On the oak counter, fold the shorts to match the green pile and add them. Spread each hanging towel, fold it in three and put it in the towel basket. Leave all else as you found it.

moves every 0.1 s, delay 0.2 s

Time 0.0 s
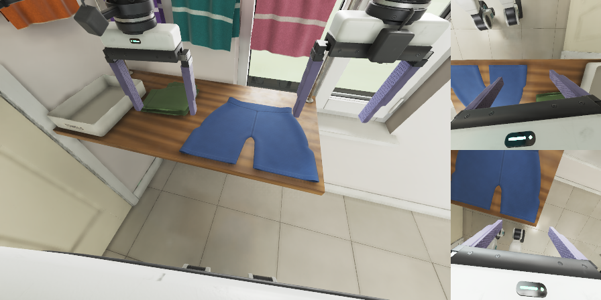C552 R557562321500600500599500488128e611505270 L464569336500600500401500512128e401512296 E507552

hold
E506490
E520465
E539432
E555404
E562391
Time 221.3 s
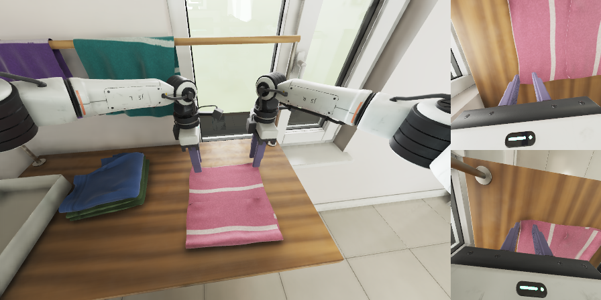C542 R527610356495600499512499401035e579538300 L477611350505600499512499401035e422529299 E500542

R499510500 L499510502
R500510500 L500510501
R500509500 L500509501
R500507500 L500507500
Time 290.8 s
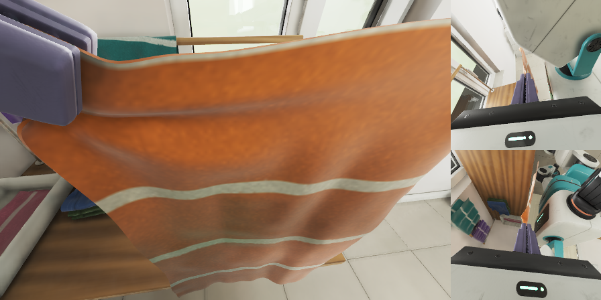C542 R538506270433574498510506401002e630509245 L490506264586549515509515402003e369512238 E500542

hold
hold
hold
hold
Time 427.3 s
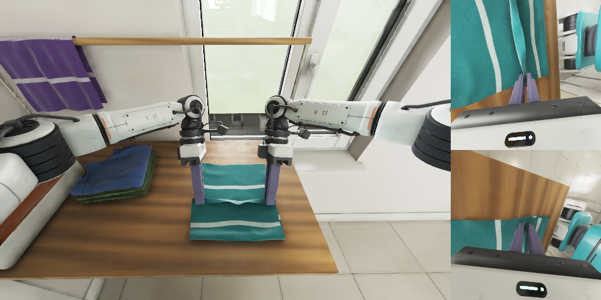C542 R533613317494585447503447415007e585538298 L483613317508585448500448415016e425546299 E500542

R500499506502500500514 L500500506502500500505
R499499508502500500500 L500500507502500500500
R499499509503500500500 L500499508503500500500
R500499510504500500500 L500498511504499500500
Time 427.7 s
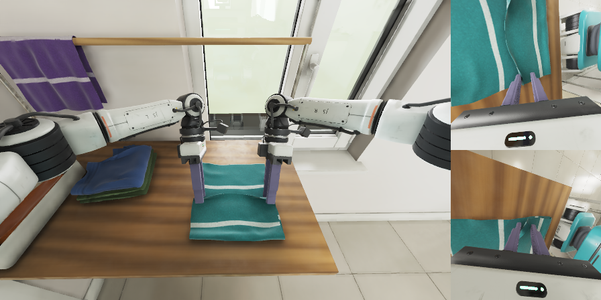C542 R533613320494586450503450413026e585537298 L483613320508586450499450413026e426546300 E500542

R500498513505500500500 L500498513505499500500
R500497515506500500500 L500498515506500500500
R500497514507501500504 L500497514507500500504
R500498511506501500500 L500497511506500500500
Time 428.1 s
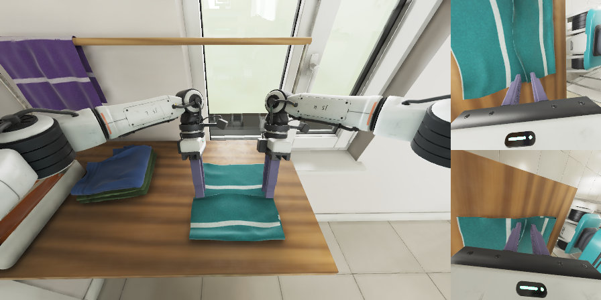C542 R533612325494590457503457410026e584536298 L482612325508590457500457410026e426544300 E500542

R500499508504500500500 L500498508504500500500
R500499505
L500500502
hold
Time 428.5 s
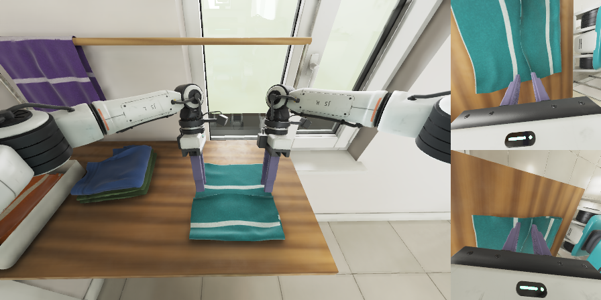C542 R533611329494592462503462407030e585534298 L482611329508592463500463407030e426542300 E500542

hold
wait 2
R500499508503500500500 L500499508503500501500
R500497517507500500504 L500497517507500501504
R499494526511500499500 L501494527511500501500
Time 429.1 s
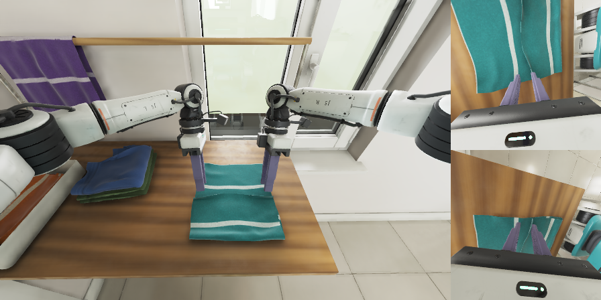C542 R533611330494593464503464407030e584534298 L482611331507593464501464407030e426542300 E500542

R499493533513501499506 L501494534513500501506
R499495534513501499500 L500495534513499501500
R499497531512500500500 L500496531512499501500
R499500525510500500500 L501499526510500501500
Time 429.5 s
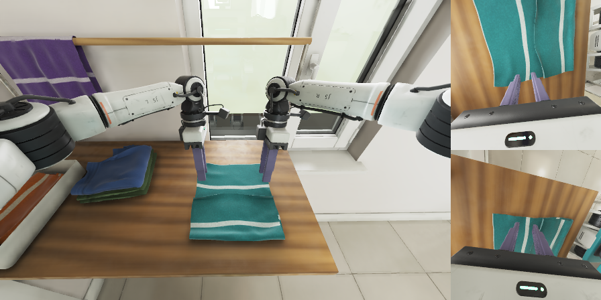C542 R533609342495598479502479402036e583531299 L483609342506598479501479402036e429538301 E500542

R500503520508500499500e496495500 L502503521508500500500
R500506517507500499500e496498501 L501506517507500500500
R499506515506500500500 L500507514506500501500
R500506511505500500500 L501506511505500501500
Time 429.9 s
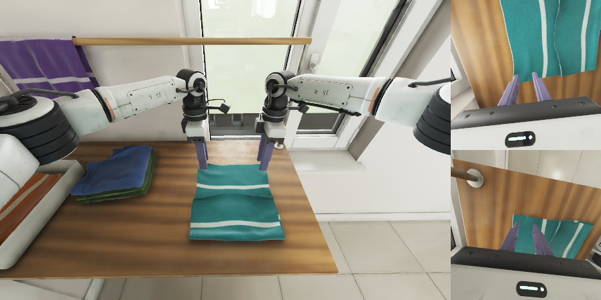C542 R532610353496600494502494400036e581530299 L483609354505600494502494400036e431538301 E500542

R500505507 L501504507503500500500
R500502503501500500500 L500502504
hold
R500500500
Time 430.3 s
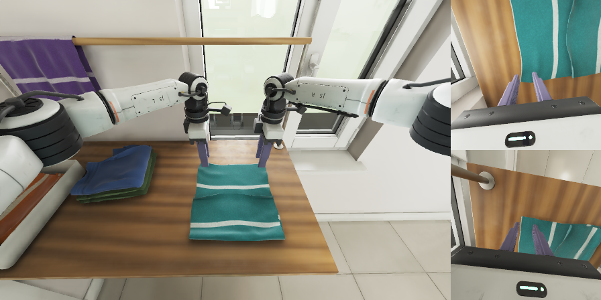C542 R532612357496600498502499400036e580531299 L483611357504600499502499400036e432539301 E500542

hold
R500501500 L499501500
R500503500 L499503500
R500507500 L500507500
R500511500 L500511500
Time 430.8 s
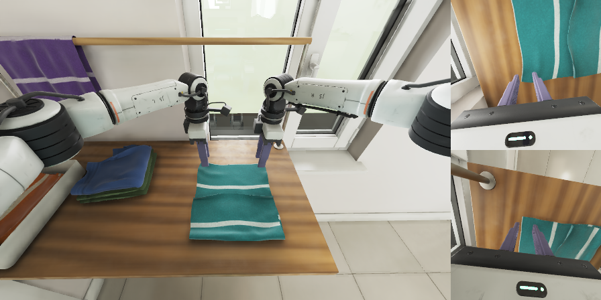C542 R532612357496600499502499400036e580531299 L483612358505600499502499400036e432539301 E500542

R500512500 L500513500
R500511499 L500511501
R500508499 L500508501
R500504500 L500504500
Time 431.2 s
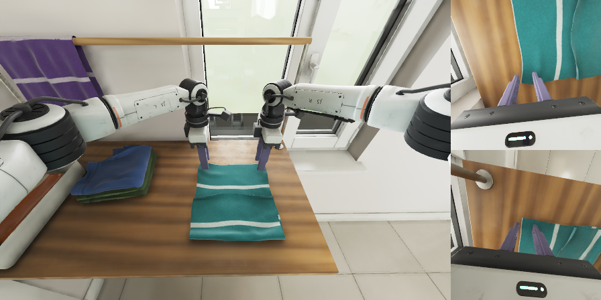C542 R532617357496600499502499400036e580534299 L483616358505600499502499400036e432541301 E500542

hold
hold
R500503500500500500496 L500501500500500500496
hold
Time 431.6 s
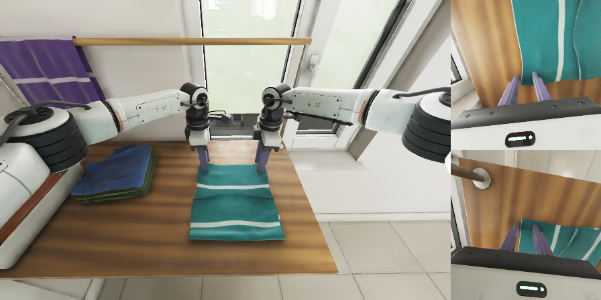C542 R532618357496600499502499400036e580534300 L483618358504600499502499400036e432542301 E500542

hold
hold
hold
hold
R500503501501500500495 L500501501500500500495
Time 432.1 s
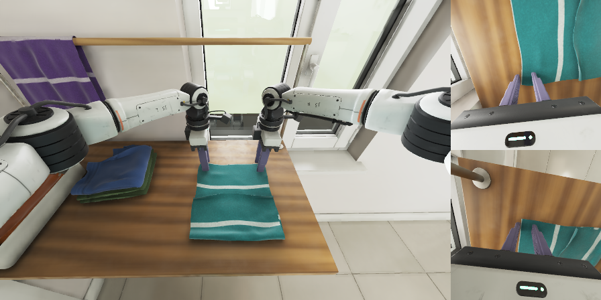C542 R532618357496600498502499400033e580534300 L483618358504600499502499400032e432542301 E500542

R500503500
R501503500500500500496 L500501499500500500497
R501503499
R501503499500500500496 L500501499500500500496
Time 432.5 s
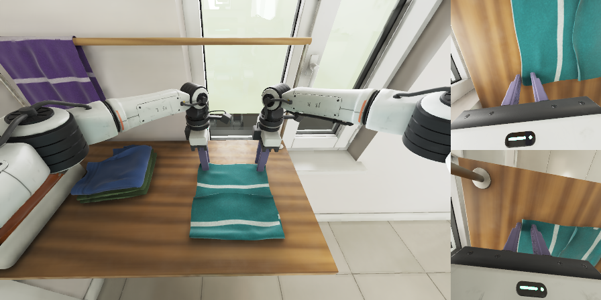C542 R532618357496600499502499400024e580534300 L483618358504600499502499400024e432542301 E500542

R501503499
R501503499501500500496 L500501499500500500497
R501503498
R501503499500500500497 L501501499500500500496
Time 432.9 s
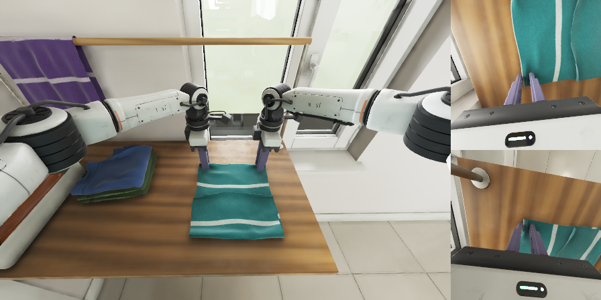C542 R532618356496600499502500400016e581534299 L483618357504600499502499400017e432542301 E500542

R500503498 L501501498
R500503498500500500493 L500501499500500500493
R501503498500500500493 L500501499500500500493
R501503498 L500501499
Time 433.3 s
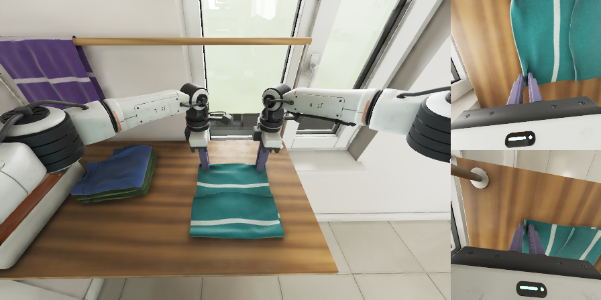C542 R532618355496600499502500400005e581534299 L483617356504600499502499400006e431542301 E500542

R501503497 L500501498
R501503497 L500501497
L500501498500500500490
R500503498
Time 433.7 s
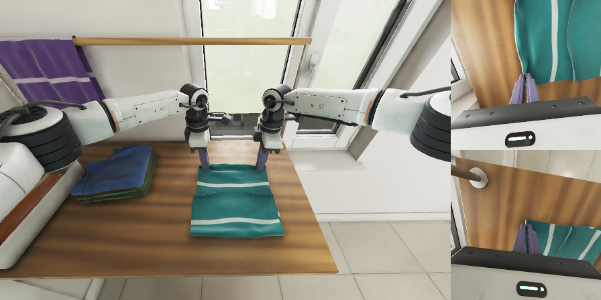C542 R532618355496600500502500400005e582533299 L483617355504600499502499400006e430541301 E500542

hold
hold
hold
R501499498 L500497498500500499500
R501494496500500501500 L500493496501500499500
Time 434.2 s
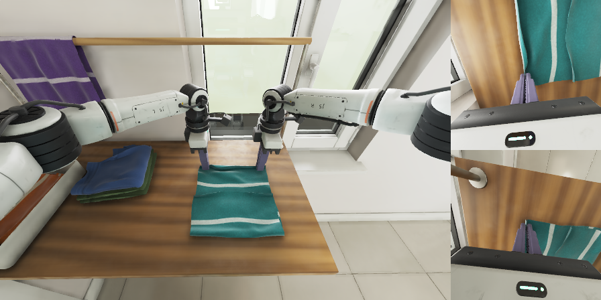C542 R532618354496600500502500400005e582533299 L483617355504600499502499400003e430541301 E500542

R501486495501500501495 L500486494502500499500
R501480494502500501500 L500481491502500499500
R501479492502500502500 L499479489502500499500e486484497
R501480491502500502500 L499479488502500499500
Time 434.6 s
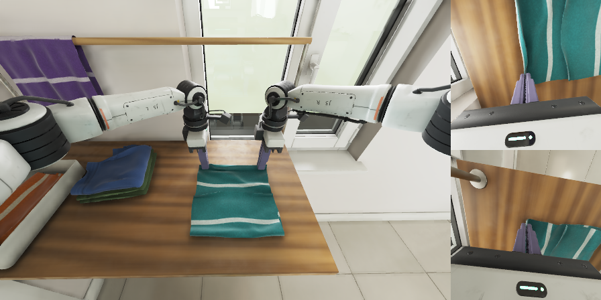C542 R532612352495600501502501400003e586530297 L483612352506600502502502400003e424538300 E500542

R501480489502500501500 L500479487502500499500
R501480487502500500500 L500480485
R501480485502500500500 L499481484502500500500
R501481483503500500500e512483490 L500481483503500500500
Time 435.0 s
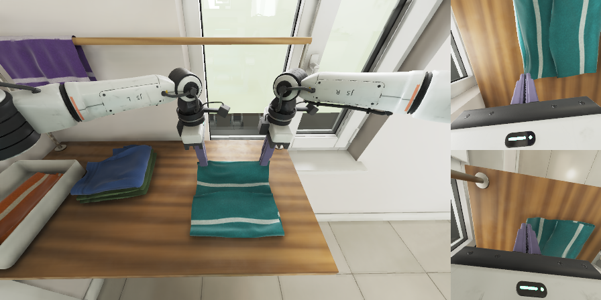C542 R533603347492600505502505400002e593524294 L483603346507600505502505400003e418532298 E500542

R501483480503501499500 L500483481503500500500
R501487479503501499500 L500487480502499501500
R501491478503500500500 L500491478503499501500
R501494476503500500500 L500494476504500500500
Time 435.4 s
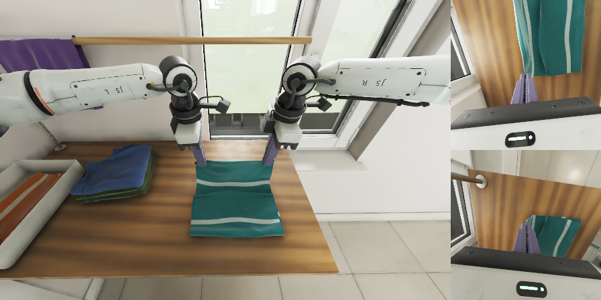C542 R533595339493599511501511401002e599518289 L483595338507599511502511401003e413527295 E500542

R500495474504500500500 L500495474504500500500
R500496473504500500500 L500496473504500500500
R501498474504500500500 L500497474504500500500
R501499477504500500500 L500499477504500500500
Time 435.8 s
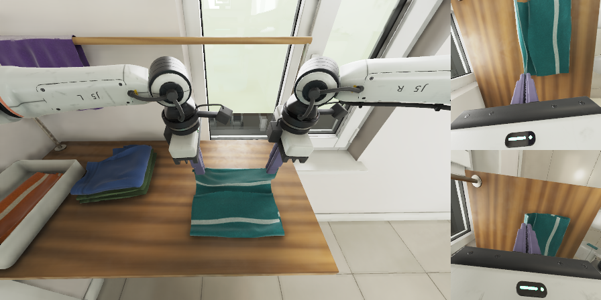C542 R533593327492598517501517402002e605515284 L483593327507598518503518402003e407525292 E500542

R501502480504500500500 L500502480503500501500
R500506482504500499500 L500506483503500501500
R500510484503500499500 L500511485504500500500
R500514485503500500500e502500498 L500514486504500500500e499501501
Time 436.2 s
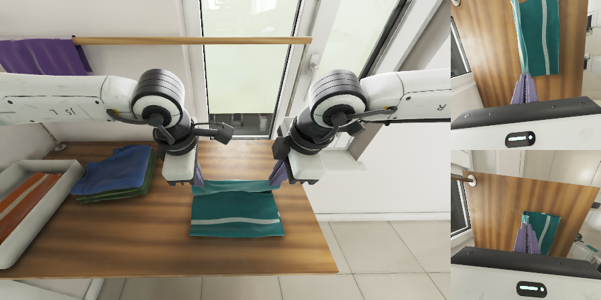C542 R533594318493597524501524403002e609514281 L484593317506597524503524403003e405524291 E500542

R501516485503500500500 L500515487503500500500e501502501
R501516485503500500500 L500516487503500500500
R500517485502500500500 L500518485502500500500
R500518485502501500500 L500518485502500500500
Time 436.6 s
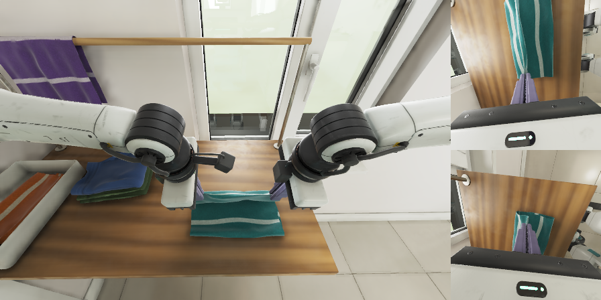C542 R533601311492595529501529404002e610515280 L484600311507595529503529404003e405526291 E500542

R501519485502501500500 L500518485502500500500
R501519485502500500500 L500518485
R500515487 L500515487501500500500
R500510491501500500510 L500511490501500500510
